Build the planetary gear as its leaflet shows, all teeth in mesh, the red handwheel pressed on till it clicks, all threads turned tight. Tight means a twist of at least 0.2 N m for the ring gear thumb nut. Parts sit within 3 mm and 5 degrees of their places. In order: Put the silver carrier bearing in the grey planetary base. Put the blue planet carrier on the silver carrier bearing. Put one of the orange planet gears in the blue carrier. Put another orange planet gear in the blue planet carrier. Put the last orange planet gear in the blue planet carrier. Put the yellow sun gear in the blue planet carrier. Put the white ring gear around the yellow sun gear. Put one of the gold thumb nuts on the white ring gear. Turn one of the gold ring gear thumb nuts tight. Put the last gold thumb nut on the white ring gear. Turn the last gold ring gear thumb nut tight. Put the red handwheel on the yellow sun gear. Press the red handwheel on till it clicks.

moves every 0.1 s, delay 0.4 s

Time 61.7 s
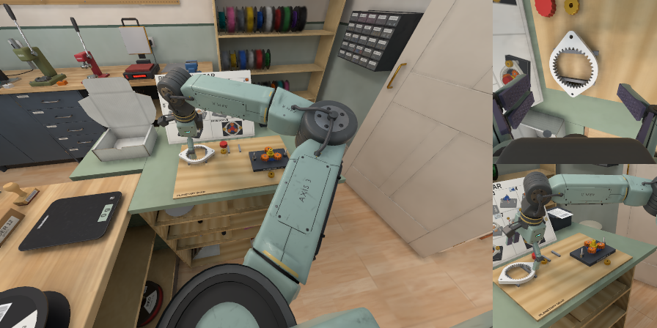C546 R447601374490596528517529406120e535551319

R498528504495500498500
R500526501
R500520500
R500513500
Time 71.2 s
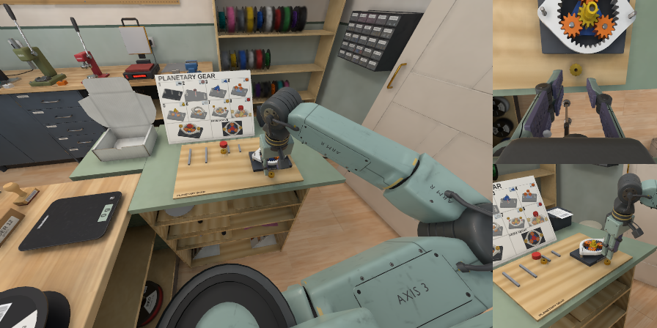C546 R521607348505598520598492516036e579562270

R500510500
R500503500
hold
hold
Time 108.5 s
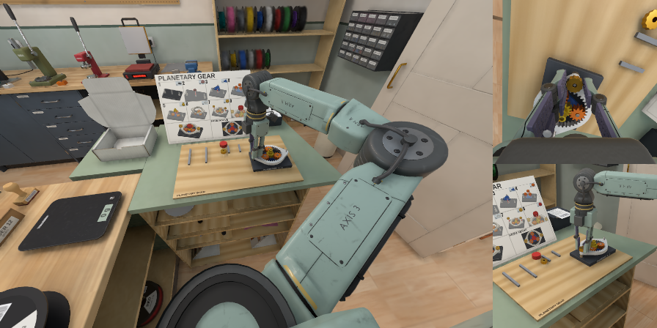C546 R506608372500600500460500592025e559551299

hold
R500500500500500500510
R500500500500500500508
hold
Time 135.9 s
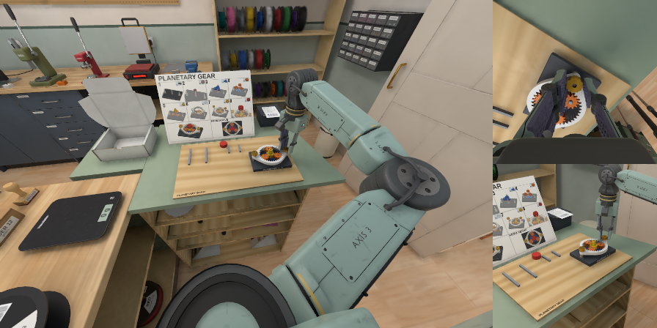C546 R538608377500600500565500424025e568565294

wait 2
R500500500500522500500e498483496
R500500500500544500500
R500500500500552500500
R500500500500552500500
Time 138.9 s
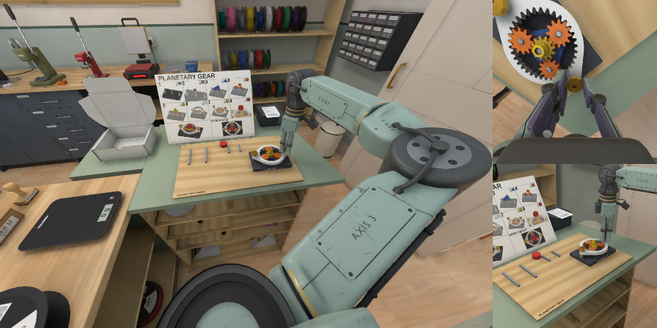C546 R538608377500600500560500580024e564548291

R500500500500478500500
R500500500500459500500
R500500500500450500500
R500500500500449500500
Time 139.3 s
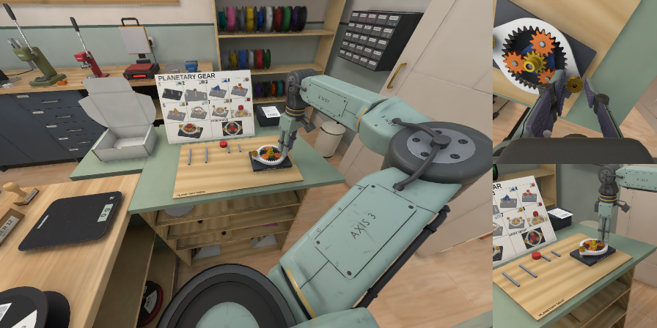C546 R538608377500600500579500561031e563546290

R500500500500448500500
R500501500500448500500
R500500500500449500500
R500500499500448500500
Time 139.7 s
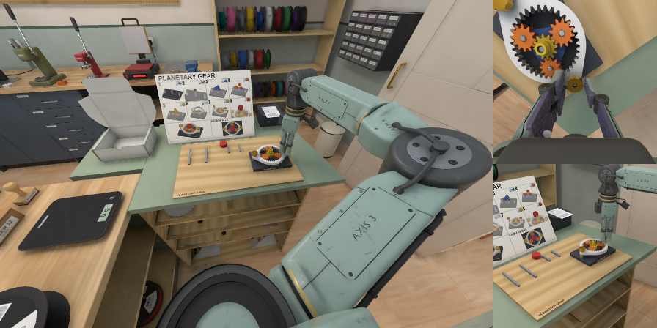C546 R538608377500600500539500592031e565549291

R500500500500449500500
R500501500500449500500
R500500500500448500500
R500500500500449500500
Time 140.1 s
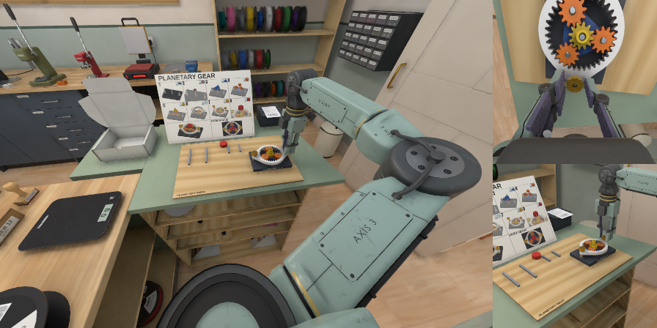C546 R538608377500600500461500592031e566554292

R500500500500448500500
R500500500500449500500
R499500500500448500500
R500500500500449500500
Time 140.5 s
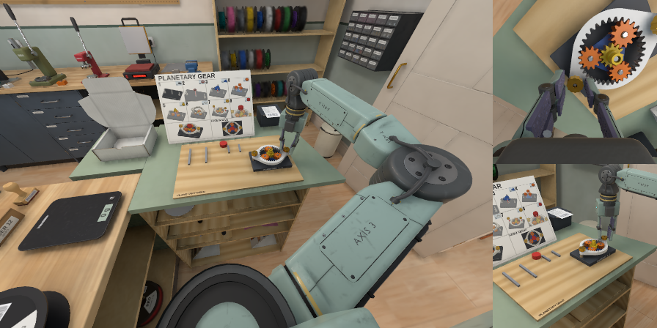C546 R539608377500600500408500538031e567557292

R500500500500449500500
R500500500500448500500
R500500500500449500500
R500500500500449500500
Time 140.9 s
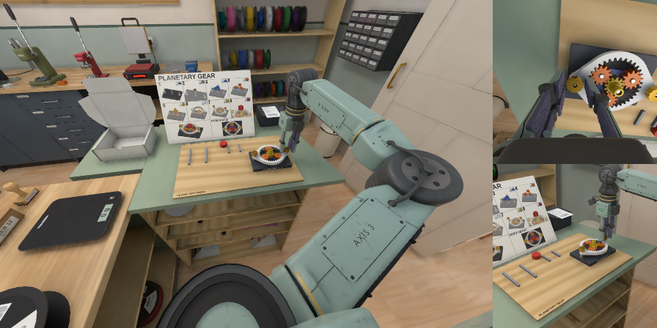C546 R538608377500600500408500461031e568561293

R500500500500449500500e500497499
R500500500500449500500
R500500500500448500500
R500501500500453500500
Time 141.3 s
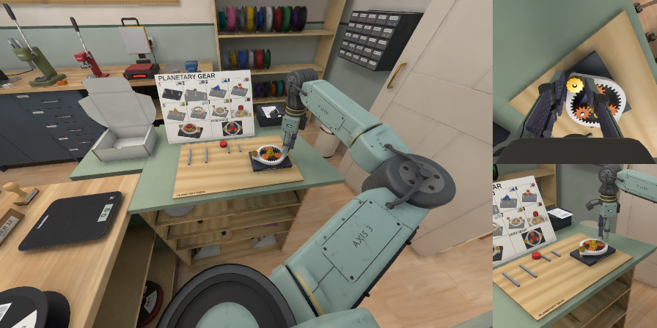C546 R538608377500600500463500407031e568563294

R500500500500471500500
R500500500500490500500
hold
R500500500500500500490
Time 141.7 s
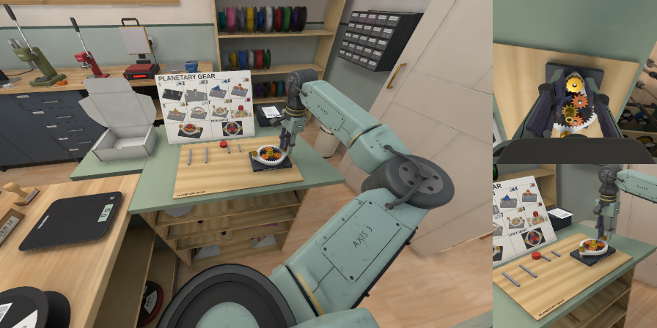C546 R538608377500600500540500408031e568564294

hold
hold
R500500500
hold
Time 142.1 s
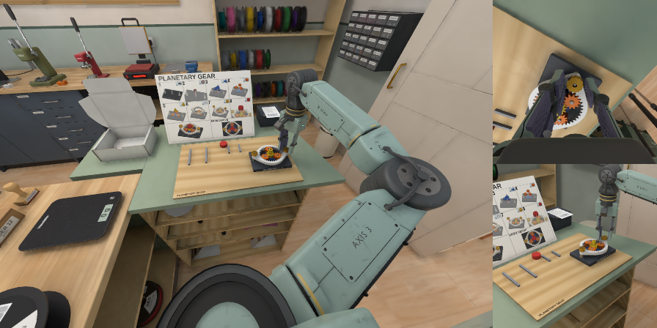C546 R538608377500600500562500422031e568565294

R500500500500500500493
R500500500500500500504
hold
hold
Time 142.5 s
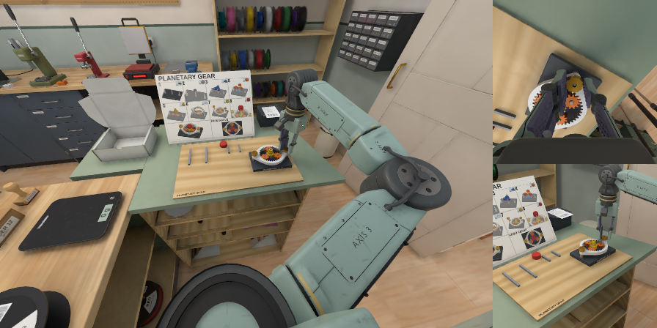C546 R538608377500600500562500422025e568565294

hold
hold
R500500500500522500500
R500500500500544500500
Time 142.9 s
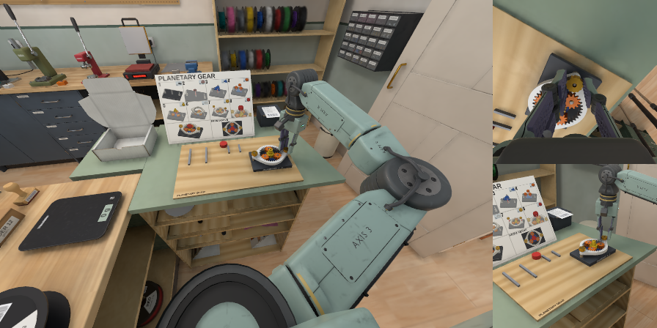C546 R538608377500600500562500422025e568565294

R500500500500551500500
R500500500500551500500
R500500500500551500500
R501500500500552500500
R501500500500552500500
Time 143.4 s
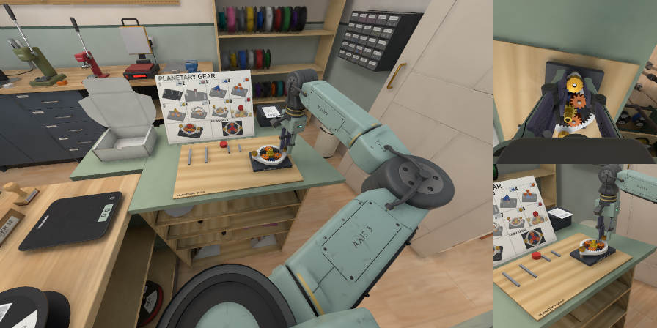C546 R538608377500600500524500403025e568564294

R501500500500552500500
R500500500500552500500
R500500500500552500500
R500500500500552500500
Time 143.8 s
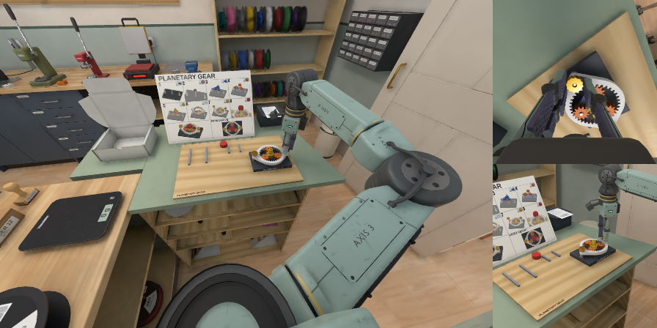C546 R538608377500600500449500414025e568561293

R501500499499552500500
R501500499499551500500
R500500499500551500500
R500500499500551500500
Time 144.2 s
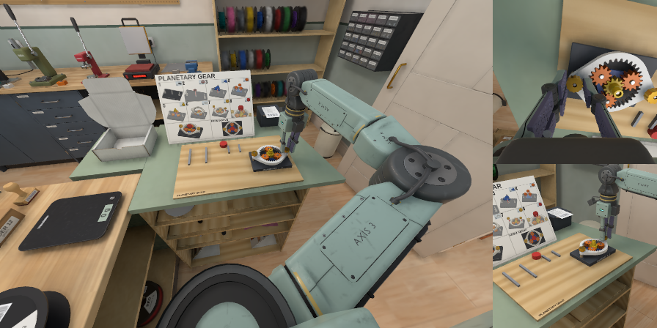C546 R538608377500600500403500476025e567557292

R500500499500553500500
R500500499499551500500e499499500
R500500499499552500500
R500500499500551500500e499497500
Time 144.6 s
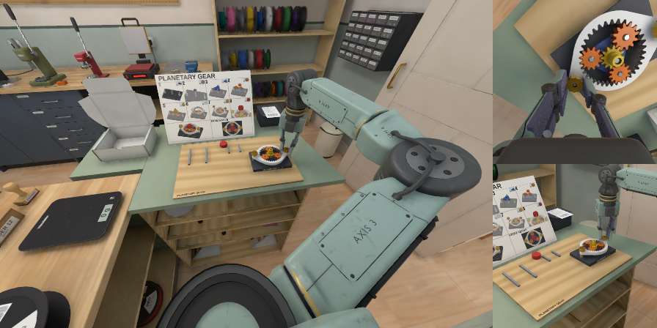C546 R538608377500600500415500552025e566553291

R500500500500552500500e501503501
R500500500500552500500
R500500500500552500500
R500500500500552500500e497492499
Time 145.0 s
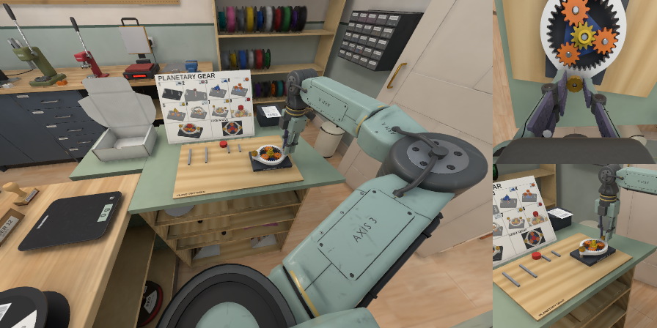C546 R539608377500600500476500597025e565551291

R500500500500548500510
R500500500500530500506
hold
hold
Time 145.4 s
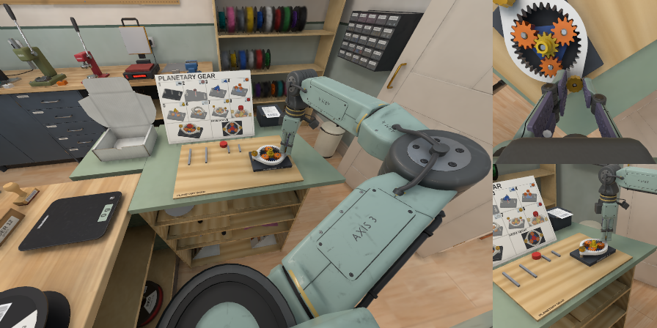C546 R539608377500600500552500585025e565549291

R500500500500496500500
R499500500500477500500
R499500500500457500500
R500500500500448500500
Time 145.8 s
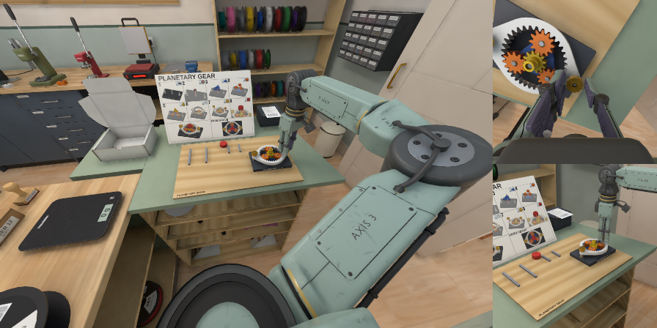C546 R539608377500600500579500561031e564547290

R501500500500447500500
R500500500500448500500
R500500500500447500500
R500500500500446500500
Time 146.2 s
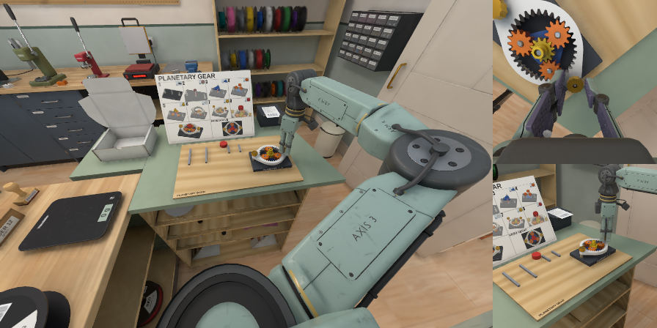C546 R538608377500600500546500589031e565549291

R500500500500446500500
R500500500500447500500
R500500500500448500500
R500501500500447500500
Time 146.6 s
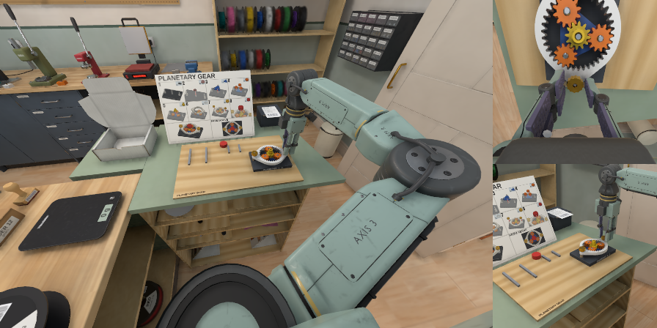C546 R539608377500600500468500595031e566554291

R500500500500446500500
R499500500500447500500
R500500500500447500500
R500500500500447500500
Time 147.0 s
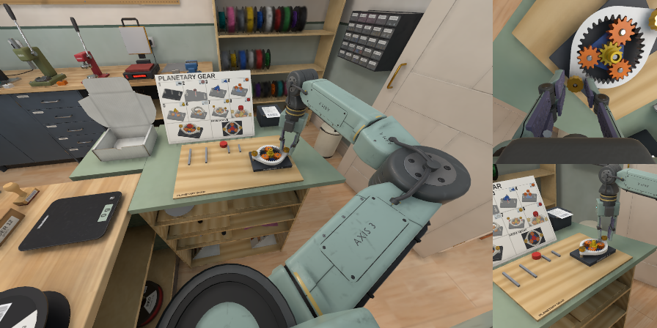C546 R539608377500600500409500542031e567558292

R500500500500447500500
R500500500500447500500
R500500500500447500500
R500500500500447500500
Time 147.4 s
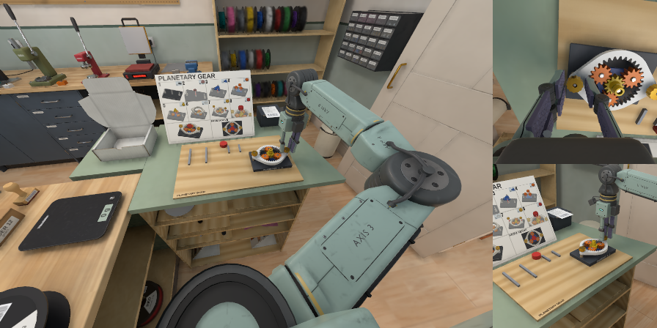C546 R539608377500600500407500463031e568561293

R500500500500446500500e500496498
R500500500500447500500
R500500500500448500500
R500501500500447500500
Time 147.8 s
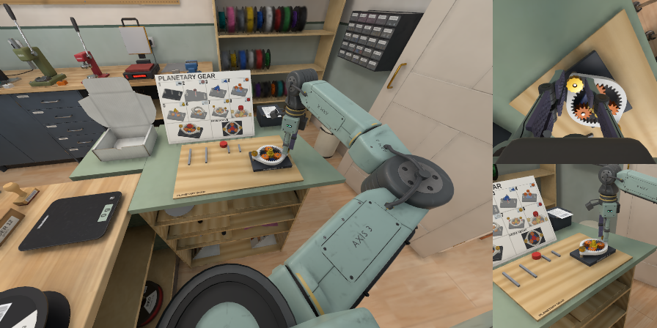C546 R538608377500600500462500407031e568564294

R500500500500447500500
R500500500500448500500e500494497
R500500500500451500500
R501499500500470500500
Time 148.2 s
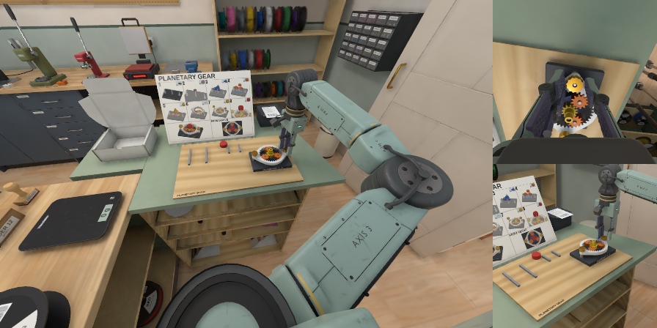C546 R538608377500600500542500409031e568564294

R500500500500489500500
hold
R500500500500500500490
hold
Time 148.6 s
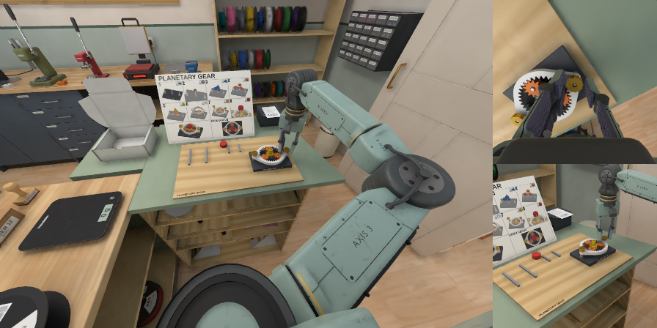C546 R538608377500600500592500461031e568563294

hold
hold
hold
R500500500500500500493
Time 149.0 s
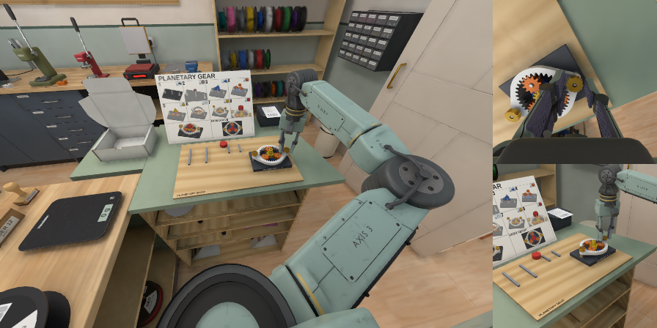C546 R539608377500600500594500465027e568564294

R500500500500500500504
hold
hold
hold
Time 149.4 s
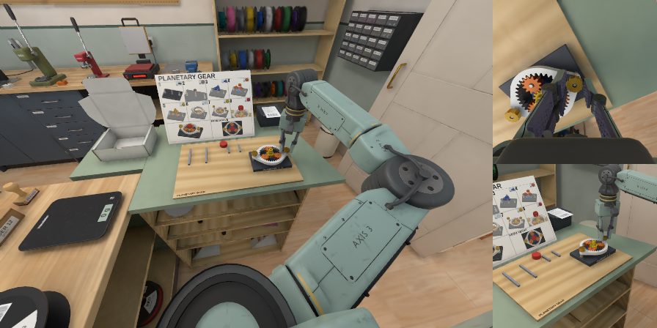C546 R539608377500600500594500465025e568564294

hold
hold
hold
hold
R500500500500522500500e499493499
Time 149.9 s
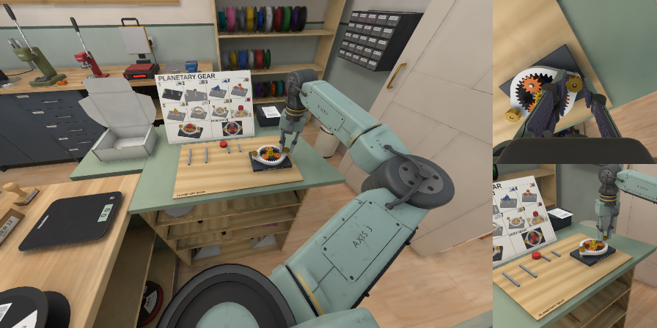C546 R539608377500600500594500465024e568564294

R500500500500544500500
R500500500500552500500
R500500500500552500500
R500500500500552500500
R500500500500552500500
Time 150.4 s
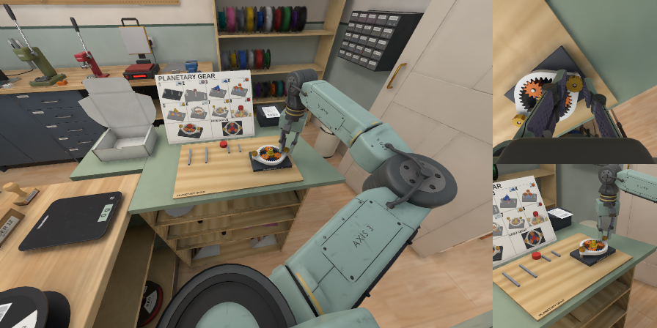C546 R538608377500600500583500444024e568563293

R500500500500553500500
R500500500500553500500
R500500500500553500500
R500500500500552500500
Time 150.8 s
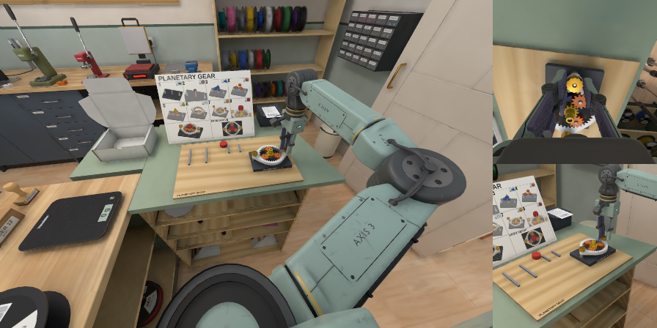C546 R538608377500600500519500402024e567559293

R500500500500552500500
R500500500500552500500
R500500500500552500500
R500500500500552500500e499497500
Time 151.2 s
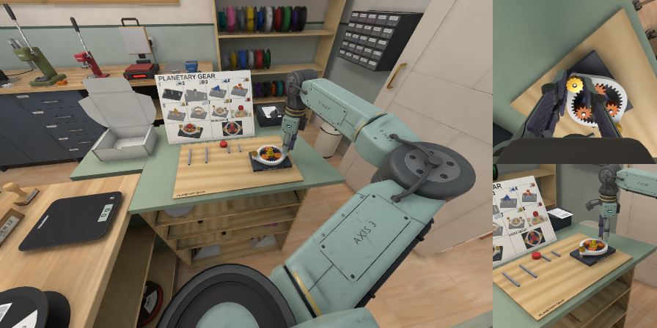C546 R538608377500600500443500418024e567556292

R500500500500551500500e500501501
R500500500500552500500
R500500500500553500500e500500500
R500500500500553500500e502505500
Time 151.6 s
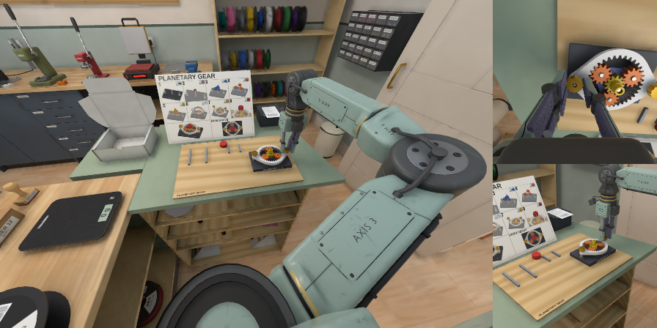C546 R538608377500600500401500483024e565551291

R500500500500554500500
R500500500500553500500e498495500
R500500500500553500500e500501501
R500500500500549500500
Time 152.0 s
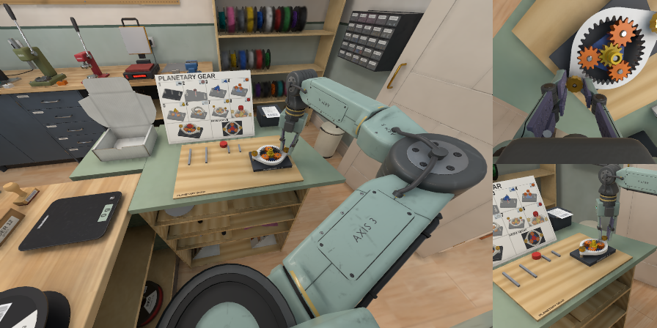C546 R538608377500600500418500558025e565551291

R500500500500532500500
hold
hold
hold
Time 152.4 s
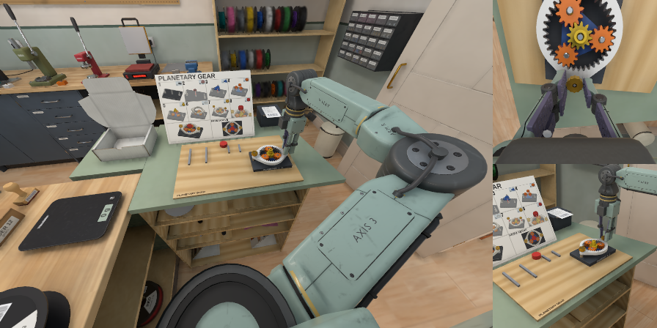C546 R538608377500600500483500599025e565551291

R500500500500501500510
R500500500500501500508
hold
hold
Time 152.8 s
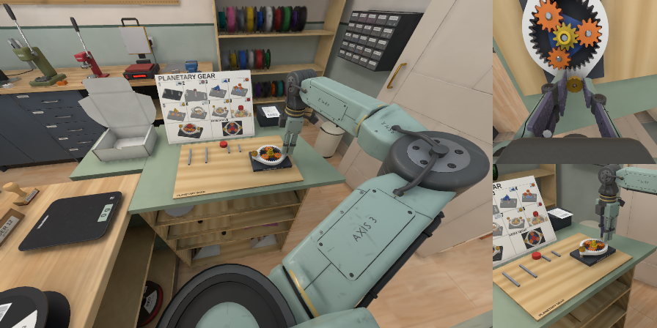C546 R538608377500600500501500600024e565550291

hold
hold
R499485500
R495472501501499501513e496493502
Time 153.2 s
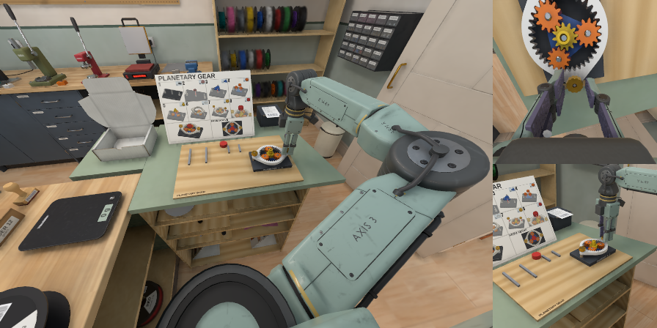C546 R538608377500600500502500600033e565550291

R476476504505497501500e499504505
R458489508508496501500e499508507
R448498511510495501500e496504508
R446500511511495501500
R446501510511495501500
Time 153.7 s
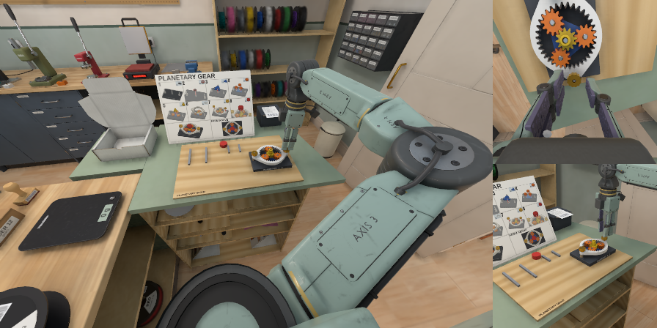C546 R536601378499600502501498600036e564548291

R447502510511495501500e494512516
R446502510511495501500e492515519
R446502510512495501500e488506518
R445501510512495500500e484500518
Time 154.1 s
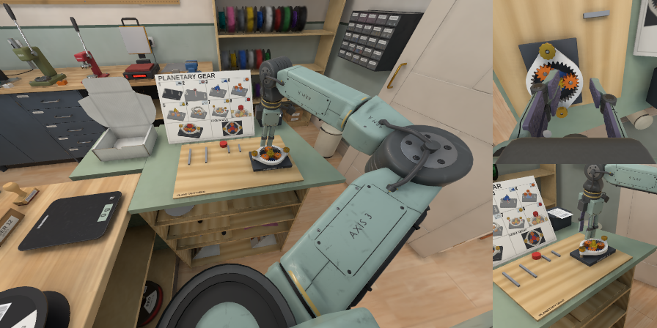C546 R514599382498599517494483598046e562550294

R448501510511495500500
R458502508509496500500
R469501506507497500500
R483500503
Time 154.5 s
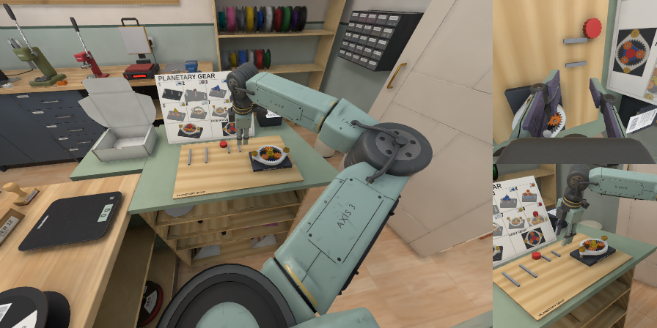C546 R490600386495594534487466593046e558553302

R495500501
hold
hold
R500504503496500500500
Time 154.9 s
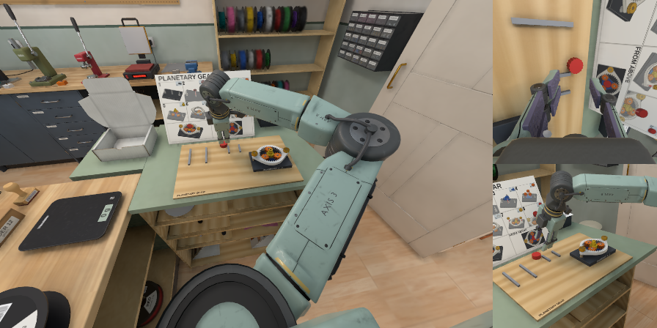C546 R473601389493589544481455588046e550552309

R499509507491500499500
R499514511487500498500
R499515513485500497500
R499516513483500497500
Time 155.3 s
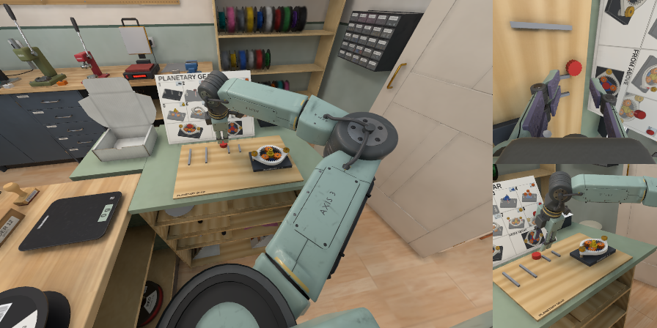C546 R472601389493590544482456588046e550552309

R498516513483500498500
R498517512484500498500
R498517510486500498500
R499516507492500498500
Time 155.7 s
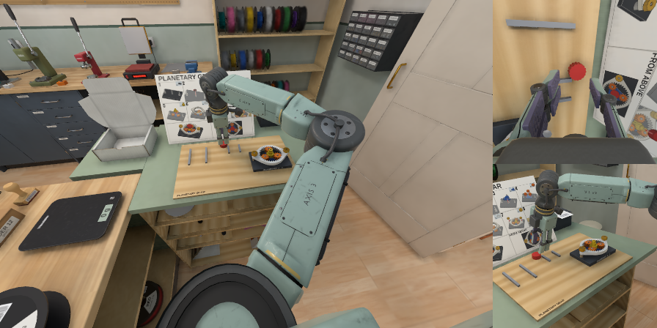C546 R472607394496597524480476595046e541555317

R500515503497500499500
R500508501
hold
R500500500
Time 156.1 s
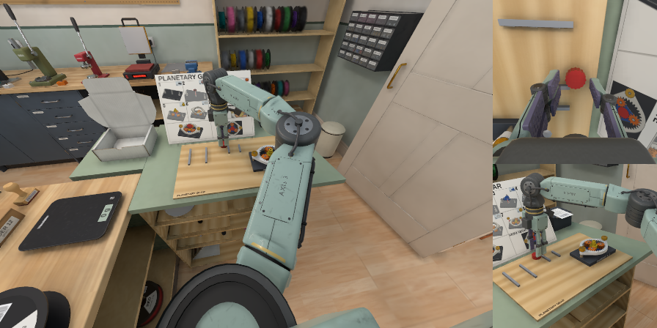C546 R471614399499600501480499598046e527560326

hold
R500500500500500500487
R500500500
hold
hold
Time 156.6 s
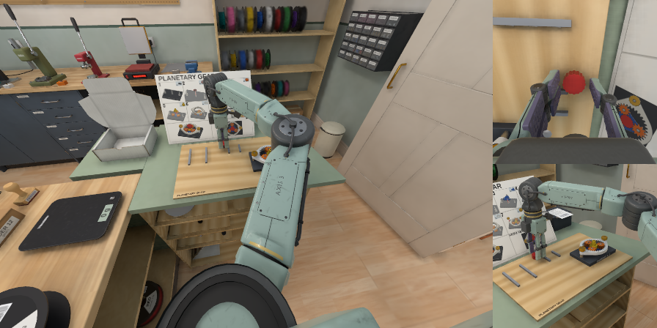C546 R471617400500600500480500598046e525563327

R500499500
R501488499
R505477498
R519476491
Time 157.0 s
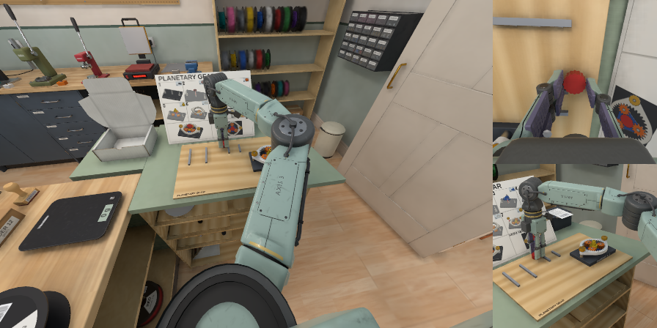C546 R471617400500600500480500598034e525563327

R534483483500501500500
R542487479
R542488479
R541489479
